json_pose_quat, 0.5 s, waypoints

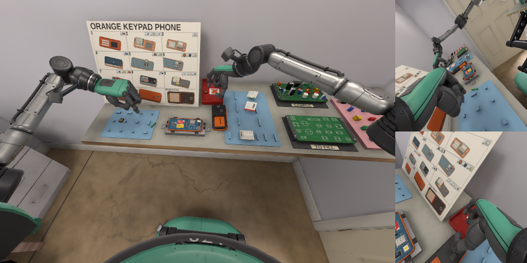R 608 -9 64, -18 34 -92, 87 49 1, 33, tips 16 15 108, 15 81 112, 6 44 74, -10 40 66, -21 39 59. L 482 262 66, 1 -39 -92, -1 92 -39, 0, tips 21 -44 80, 17 -48 125, 6 -44 74, -10 -40 66, -22 -39 60. Base. Head 5 46. Camera 133 7 431, 59 6 -80, 8 -100 -1
{"right": {"position": [0.608, -0.009, 0.064], "rotation": [0.166, -0.497, -0.846, -0.101], "gripper": 0.033, "thumb": [0.016, 0.015, 0.108], "index": [0.015, 0.081, 0.112], "middle": [0.006, 0.044, 0.074], "ring": [-0.010, 0.040, 0.066], "little": [-0.021, 0.039, 0.059]}, "left": {"position": [0.482, 0.262, 0.066], "rotation": [0.003, -0.005, 0.980, -0.198], "gripper": 0.000, "thumb": [0.021, -0.044, 0.080], "index": [0.017, -0.048, 0.125], "middle": [0.006, -0.044, 0.074], "ring": [-0.010, -0.040, 0.066], "little": [-0.022, -0.039, 0.060]}, "base": [0.000, 0.000, 0.000], "head": [0.084, 0.804]}

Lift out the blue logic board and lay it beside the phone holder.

{"right": {"position": [0.551, -0.009, 0.066], "rotation": [0.169, -0.337, -0.924, -0.060], "gripper": 0.032, "thumb": [0.015, 0.015, 0.108], "index": [0.015, 0.079, 0.109], "middle": [0.005, 0.043, 0.074], "ring": [-0.010, 0.041, 0.066], "little": [-0.021, 0.039, 0.060]}, "left": {"index": [0.017, -0.047, 0.125], "little": [-0.022, -0.038, 0.060]}}
